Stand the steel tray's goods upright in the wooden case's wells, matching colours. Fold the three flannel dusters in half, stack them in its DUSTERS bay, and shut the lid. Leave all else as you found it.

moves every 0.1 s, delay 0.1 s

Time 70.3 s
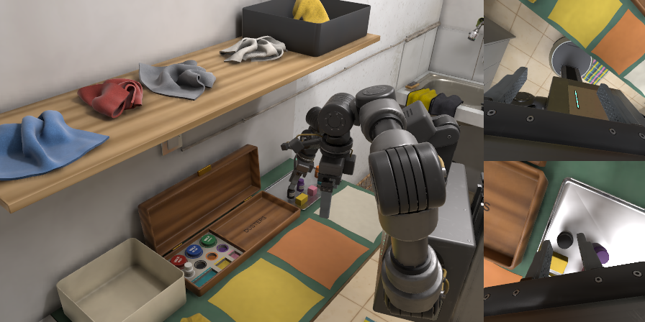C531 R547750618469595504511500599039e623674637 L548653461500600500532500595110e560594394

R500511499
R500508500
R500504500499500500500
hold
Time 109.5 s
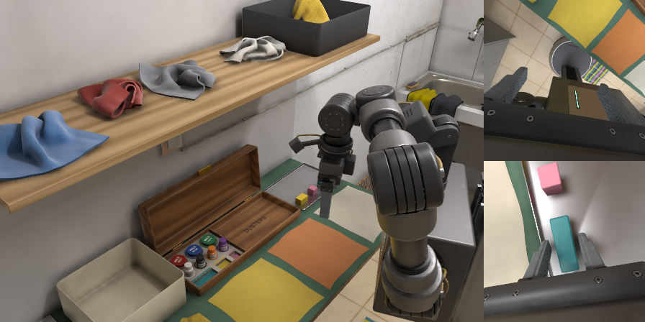C531 R584758641475593472425500566043e655682634 L548653461500600500532500595110e560594394

hold
R500500500500500500478
hold
hold
hold
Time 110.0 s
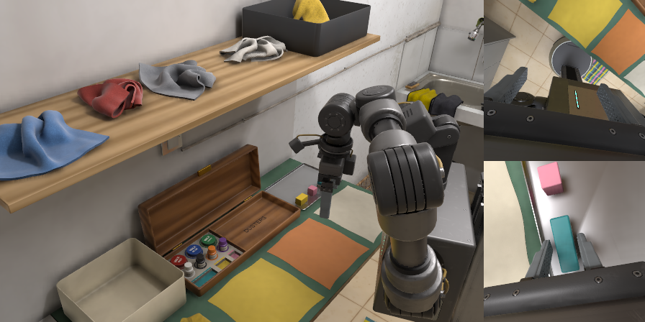C531 R584758641475593472425500566028e655682634 L548653461500600500532500595110e560594394

hold
hold
R500499500500500500494
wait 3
R500494500
R500488500
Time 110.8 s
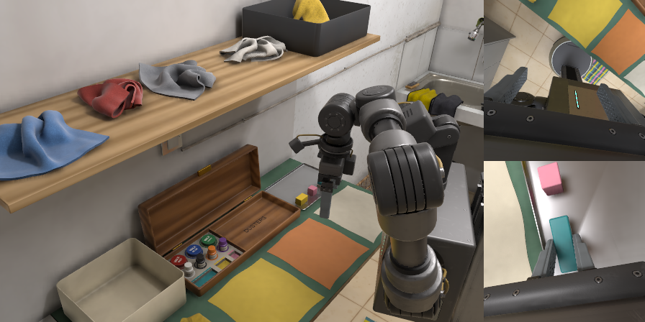C531 R584758641475593472425500566027e656682634 L548653461500600500532500595110e560594394

R499481499
R497477497
R494479493
R489484488
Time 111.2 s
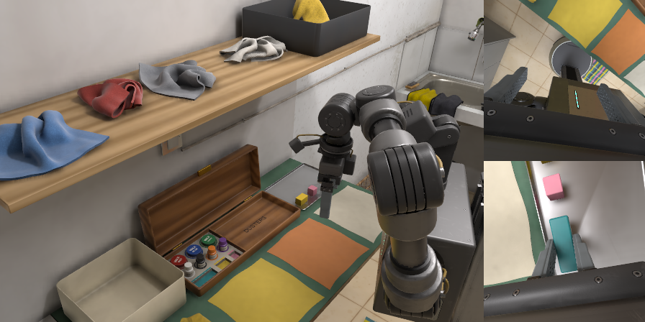C531 R583750640475593472425500566027e655681634 L548653461500600500532500595110e560594394

R483490482
R478496477
R471498471
R467499466
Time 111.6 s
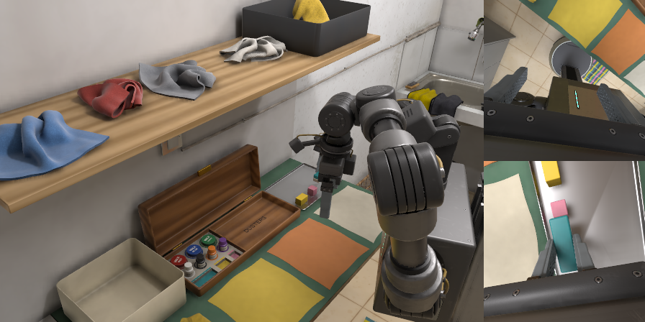C531 R576746632476593472425500566027e650679635 L548653461500600500532500595110e560594394

R465499463e473488504
R465499463e471486504
R465499464e468485503
R465500463
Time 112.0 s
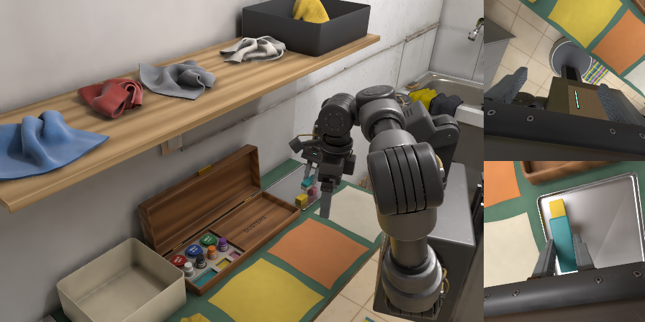C531 R561746616476593472425500566027e637673637 L548653461500600500532500595110e560594394

R465500463
R464500463
R465500463
R465499462
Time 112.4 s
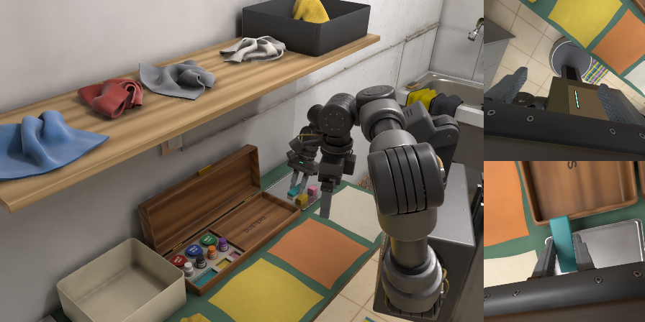C531 R546746600476593472425500566027e618669636 L548653461500600500532500595110e560594394

R466499462e454490490
R466499462
R466499462
R467500462
